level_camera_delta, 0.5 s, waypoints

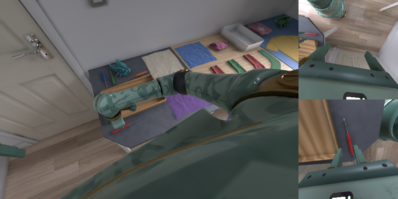R -148 581 206, 0 100 2, 50 2 -87, 35. L -403 352 18, 1 100 0, -93 0 -37, 110. Base. Head -31 59. Camera 653, 0 86 51, 100 0 0

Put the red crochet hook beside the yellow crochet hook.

R499557498499500500500 L500500500
